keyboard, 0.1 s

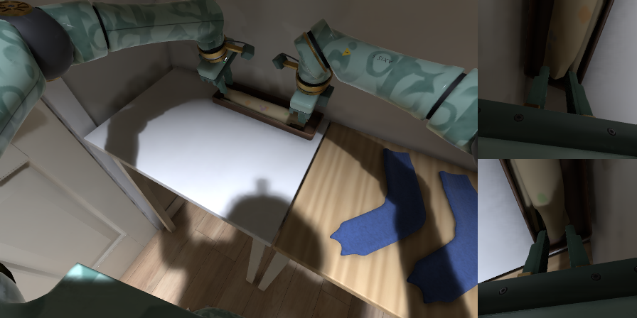R 171 400 434, 15 95 26, 48 -31 82, 24. L -37 400 554, 17 95 27, -48 32 -82, 23. Base. Head 19 54. Camera 1257, 0 81 59, 100 0 0

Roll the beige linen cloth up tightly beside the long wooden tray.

R> a6 r12 s13 z2 L> a9 r12 s12 z2
